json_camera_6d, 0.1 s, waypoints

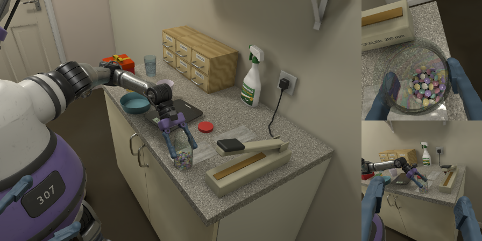R -218 142 455, 51 -42 75, 77 61 -18, 100. L 10 100 950, 40 91 -7, -83 33 -45, 68. Camera 712, 0 -81 -59
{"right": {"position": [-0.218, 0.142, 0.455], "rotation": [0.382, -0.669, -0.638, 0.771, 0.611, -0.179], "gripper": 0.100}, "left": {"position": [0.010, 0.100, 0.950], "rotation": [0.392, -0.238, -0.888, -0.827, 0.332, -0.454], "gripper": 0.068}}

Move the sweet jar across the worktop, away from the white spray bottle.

{"right": {"position": [-0.211, 0.141, 0.471], "rotation": [0.376, -0.657, -0.654, 0.779, 0.606, -0.161], "gripper": 0.100}, "left": {"position": [0.007, 0.096, 0.951], "rotation": [0.392, -0.238, -0.889, -0.827, 0.332, -0.454], "gripper": 0.100}}
